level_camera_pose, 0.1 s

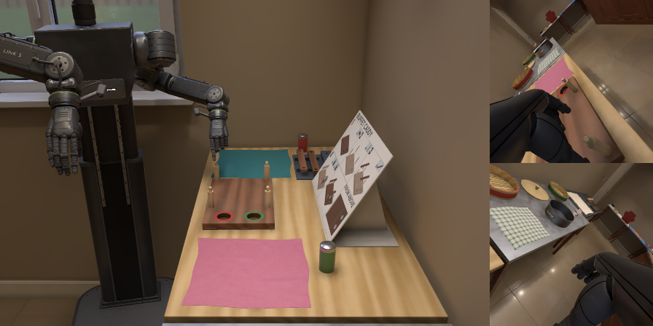R -375 372 936, 0 100 0, 18 0 -98, 81, tips 13 -10 103, 18 89 104, 3 90 105, -11 90 102, -24 88 86. L -115 578 1496, 0 100 -6, -2 6 100, 56, tips 12 7 104, 15 -86 105, 5 -37 69, -8 -34 55, -18 -33 50. Base. Camera 700, -1 38 92, 100 2 0
R406593484500600500518500402081t500500500i500500500m500500500r500500500l500500500 L471645624500600494498506600056t500500500i500500500m500500500r500500500l500500500 B500500500

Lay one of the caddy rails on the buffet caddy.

L471645624500600494498506600059t501504499i498497498m501501494
